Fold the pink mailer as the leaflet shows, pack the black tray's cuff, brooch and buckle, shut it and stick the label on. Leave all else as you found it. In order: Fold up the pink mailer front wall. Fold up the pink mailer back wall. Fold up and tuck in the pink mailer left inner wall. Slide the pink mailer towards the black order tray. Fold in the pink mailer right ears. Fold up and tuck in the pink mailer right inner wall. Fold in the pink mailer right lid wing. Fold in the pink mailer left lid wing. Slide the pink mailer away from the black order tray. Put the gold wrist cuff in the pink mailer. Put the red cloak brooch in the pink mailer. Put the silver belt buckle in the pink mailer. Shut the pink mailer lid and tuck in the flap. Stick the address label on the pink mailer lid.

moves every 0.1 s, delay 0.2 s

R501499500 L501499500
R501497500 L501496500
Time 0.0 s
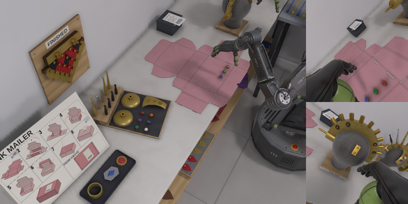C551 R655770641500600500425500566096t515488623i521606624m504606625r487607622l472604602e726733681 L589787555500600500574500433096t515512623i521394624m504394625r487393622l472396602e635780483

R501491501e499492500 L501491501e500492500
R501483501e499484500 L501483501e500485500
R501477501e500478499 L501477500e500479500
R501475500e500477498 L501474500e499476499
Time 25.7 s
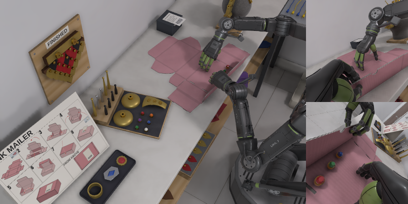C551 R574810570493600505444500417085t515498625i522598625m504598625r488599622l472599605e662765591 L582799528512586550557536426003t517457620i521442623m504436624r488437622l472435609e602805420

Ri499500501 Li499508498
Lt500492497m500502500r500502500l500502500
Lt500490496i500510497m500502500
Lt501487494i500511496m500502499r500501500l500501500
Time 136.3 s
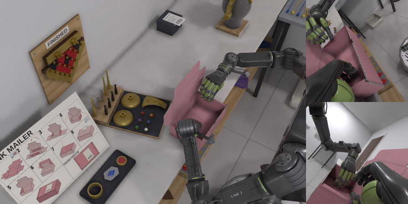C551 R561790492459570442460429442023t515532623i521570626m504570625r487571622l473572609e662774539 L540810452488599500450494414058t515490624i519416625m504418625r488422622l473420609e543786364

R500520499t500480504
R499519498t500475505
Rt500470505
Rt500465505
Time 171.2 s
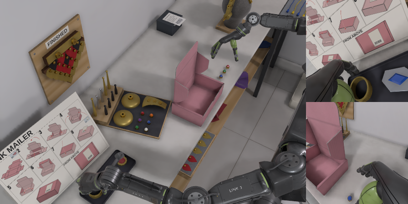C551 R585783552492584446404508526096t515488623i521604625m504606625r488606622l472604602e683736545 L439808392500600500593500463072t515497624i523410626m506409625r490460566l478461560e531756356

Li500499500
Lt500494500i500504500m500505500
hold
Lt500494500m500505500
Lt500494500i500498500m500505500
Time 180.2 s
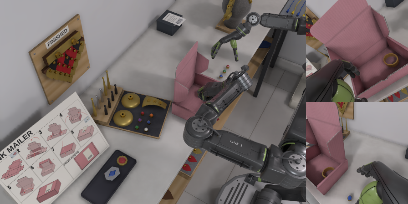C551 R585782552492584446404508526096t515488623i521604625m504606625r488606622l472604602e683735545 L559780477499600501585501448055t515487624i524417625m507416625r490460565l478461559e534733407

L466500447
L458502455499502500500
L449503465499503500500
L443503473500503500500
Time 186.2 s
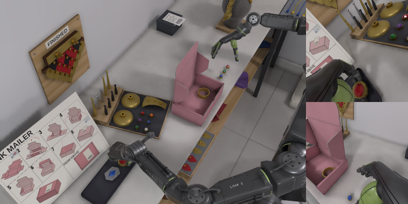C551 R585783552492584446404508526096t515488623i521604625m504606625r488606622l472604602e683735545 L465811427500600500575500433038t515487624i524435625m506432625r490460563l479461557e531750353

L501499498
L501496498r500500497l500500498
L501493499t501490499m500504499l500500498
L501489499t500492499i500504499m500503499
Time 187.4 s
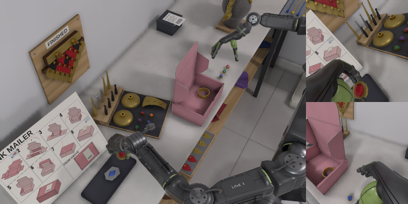C551 R585783552492584446404508526096t515488623i521604625m504606625r488606622l472604602e683735545 L465796427499600500575500433038t515487624i524436625m507432626r490458559l479460553e531745351

L526495510501501503500
L551490521501503507500
L561488524501503509500e505495485
L561488524501503508500t501491500m500504499r500500499e503494491
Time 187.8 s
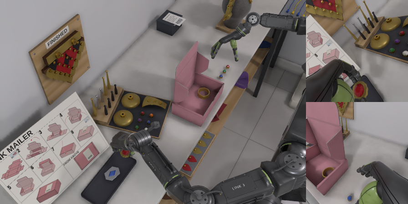C551 R585783552492584446404508526096t515488623i521604625m504606625r488606622l472604602e683735545 L472794430496600501573503432038t514487624i524436625m507432626r490458559l479460553e532744349

L560489525502504508500t501490499m499505498r500499499l500499499
L560490525502504508500t501489499i499505499r500499498
L560490525501504507500l500499499
L561489525501503507500
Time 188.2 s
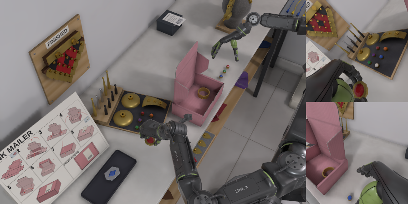C551 R585783552492584446404508526096t515488623i521604625m504606625r488606622l472604602e683735545 L498790441483599504569514429038t515487624i524436625m506432625r490458558l478459552e533743345

L561489525502503508500r500500499l500500499
L560489525502504508500e490499539
L559490526501504508500
L557491529501504508500
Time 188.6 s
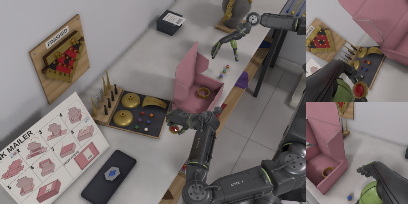C551 R585783552492584446404508526096t515488623i521604625m504606625r488606622l472604602e683735545 L524785452472596507563524426037t515487624i524436626m506432625r490457557l478458551e530745354

L552494536501505510500
L546496542502505513500e506502575
L540498546503506514500t501491499m501504499e514501572
L532500546502506513500t501492499i499504499m501503499l501500501e519501563
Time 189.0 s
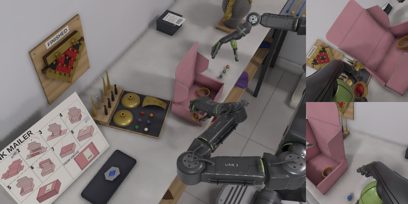C551 R585783552492584446404508526096t515488623i521604625m504606625r488606622l472604602e683736545 L547782467459590512553534422037t515487624i524436626m506432625r490458556l478459551e528745380

L510506540499504507500r500500501e513502537
L487513531496503500500m500504499e505501512
L470525520492502493500t500490500e498506494
L464536512489501487500t500489499i499505498e496509488
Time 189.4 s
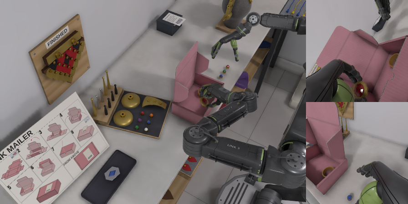C551 R586783553492584446404508526096t515488623i521604625m504606625r488606622l472604602e683735545 L555783486447583515542541419038t515487624i524436626m507432625r490458557l478459552e534746406

L471548506486500484500r500500499e498515491
L482552502486500485500r500499499l500500499e502517499
L492540500492500490500m499505498e503515501
L497521499
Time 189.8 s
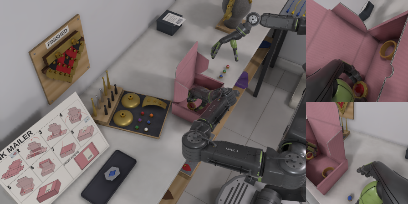C551 R585783552492584446404508526096t515488623i521604625m504606625r488606622l472604602e683735545 L543802491463593499547517413037t515486624i524435625m507432626r490458557l478459552e533750404

L500507498
L500502497500500500500t500492499i500504499m500503499
Lr500501501l501500501
hold
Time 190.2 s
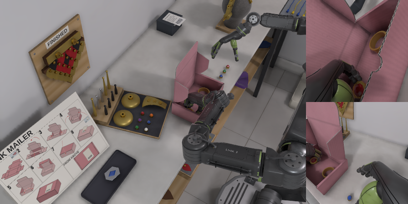C551 R585783552492584446404508526096t515488623i521604625m504606625r488606622l472604602e683735545 L542810491468595495547511413037t514486624i524435625m506432625r490457556l478459551e534754404

Lt500494500i499503500l500500501
Lt500498500i500501500m500501500r500499500
Lt500501500i500499500m500499500r500499499l500500499
Lt500503500i500497500m500496500l500500499
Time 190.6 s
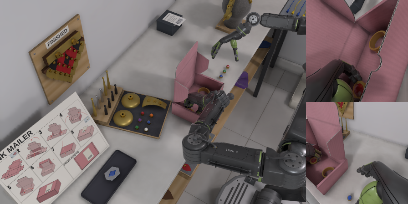C551 R585783552492584446404508526096t515488623i521604625m504606625r488606622l472604602e683735545 L542810491468595494547511413038t514486624i524435626m506432625r490458557l478459552e534754404

Lt500506500i500495500m500495500
Lt501508500i500486500m500489500r500501502l500500503
Li500488500r500503504l500501503
Lt502506500m500494500r500501503l501502506
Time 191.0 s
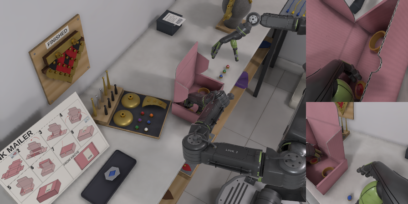C551 R585783552492584446404508526096t515488623i521604625m504606625r488606622l472604602e683735545 L542810491468595494547511413044t514488624i524431626m506427626r490457557l478459551e534754404

Lr500503504
Lt503504500r500502504l500500503
L501495498501500501500l500500502
L504472497506500506500r500500502l500500502
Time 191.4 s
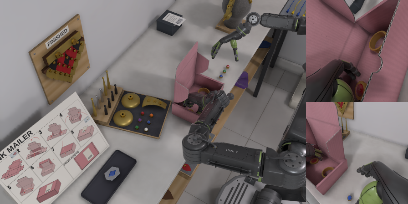C551 R585783552492584446404508526096t515488623i521604625m504606625r488606622l472604602e683735545 L542810491468595494547511413057t514492624i524420626m506420626r490460561l479461557e534754404

L510447497511500511500t500498501r500500502
L522442494514500514500t499493501e499479505
L532450490514500515500t499501500i499491500m500491500r500499501e502483511
L536464484512499512500t499507500i499487500m500487500r500499501e505492514
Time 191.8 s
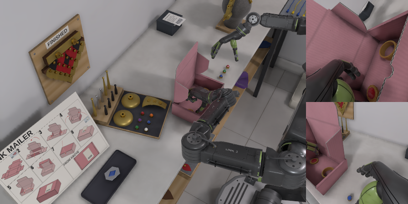C551 R585783552492584446404508526096t515488623i521604625m504606625r488606622l472604602e683735545 L547793490456589507545529415057t516492625i524420626m506420626r490461565l478461559e533748404

L533477479509496507500e506497515
L515488476505492500500
L496495474503488495500
L484499473502486493500
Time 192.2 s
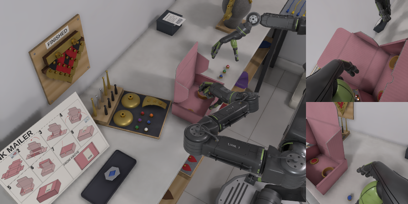C551 R585783552492584446404508526096t515488623i521604625m504606625r488606622l472604602e683735545 L558781484446582517543545422076t515499625i523408626m506408626r490460566l478461559e535746408

L480500472502485493500
L480500473502485493500e494506482
L481500473502486492500e495505481
L480500473502486492500e494504478
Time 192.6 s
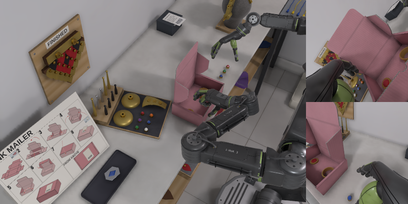C551 R585783552492584446404508526096t515488623i521604625m504606625r488606622l472604602e683735545 L551781472451587509563542435077t515500625i523407626m506407626r490460566l478461559e533749402

L476500472502486493500e493500474
L466500471503485493500e491487466
L457501469503485493500e491485457
L448501467502486493500
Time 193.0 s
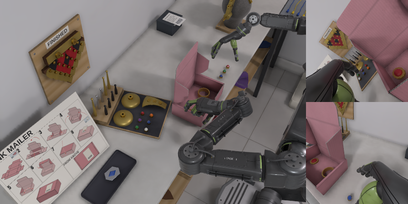C551 R585783552492584446404508526096t515488623i521604625m504606625r488606622l472604602e683735545 L542782461461592503580536451077t515500625i523407626m506407626r490460566l478461559e530750392

L443501466502486492500
L440501465503486492500
L440502465503486493500e504495457
L440502465502486494500
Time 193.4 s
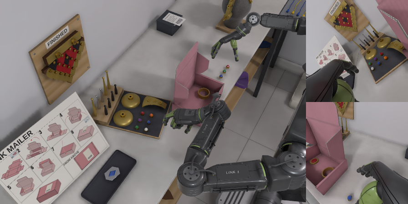C551 R585783552492584446404508526096t515488623i521604625m504606625r488606622l472604602e683736545 L519783447472596499592527472077t515500625i523407626m506407626r490460566l478461559e528747371

L441501466502486493500
L441501465503486493500
L441502465503486493500
L441502465503486493500
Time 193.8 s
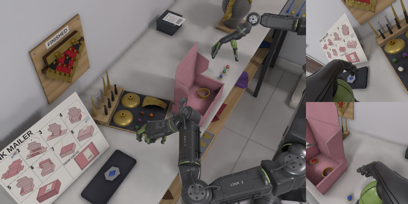C551 R585783552492584446404508527096t515488623i521604625m504606625r488606622l472604602e683736545 L493784432483599497598516493077t515500625i523407626m506407626r490460566l478461559e530746355

L441502465503486493500
L441502466502486493500
L446502469502487494500
L467501480501492497500
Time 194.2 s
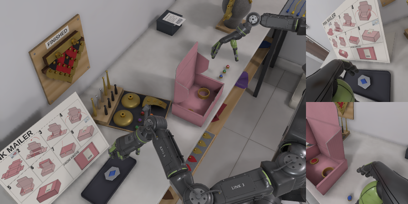C551 R585783552492584446404508526096t515488623i521604625m504606625r488606622l472604602e683736545 L467786417495600499599505515077t515500625i523407626m506407626r490460566l478461559e531746352

L490499494500497500500
L501498501
hold
hold
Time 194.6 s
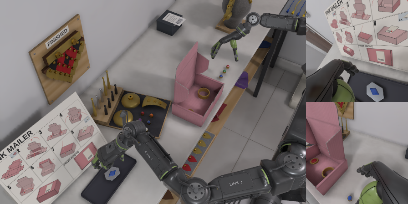C551 R585783552492584446404508526096t515488623i521604625m504606625r488606622l472604602e683736545 L455786410500600500597500525077t515500625i523407626m506407626r490460566l478461559e529746357

hold
L499513501t500499500m500501500
L499527501500499500500t500495500i500502500m500503499r500500498l501500499e500508504
L499534501t501500500i501500500m500501500r499500500l501500500
